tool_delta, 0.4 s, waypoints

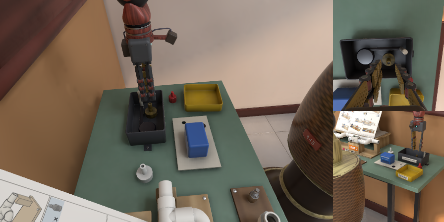R -78 363 463, 0 100 0, -7 0 100, 32. Camera 474, -4 70 71, 100 5 0

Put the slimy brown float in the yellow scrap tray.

R501500562500500500500
